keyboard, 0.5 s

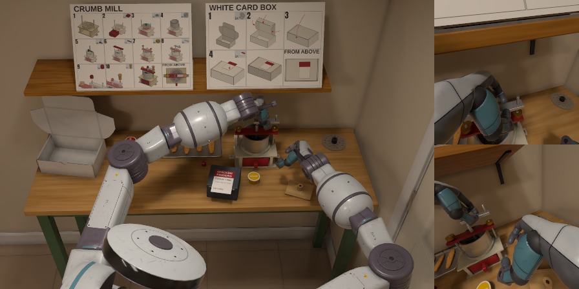R 263 1337 1330, -59 71 39, 55 1 84, 22, tips 24 29 134, 25 88 135, 9 55 93. L 207 1265 1456, 42 90 8, 7 6 -100, 7, tips 24 -38 133, 27 -75 136, 9 -56 79. Base. Camera 2303, 0 69 72, 100 -1 0

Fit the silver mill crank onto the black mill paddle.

L> f11 x7
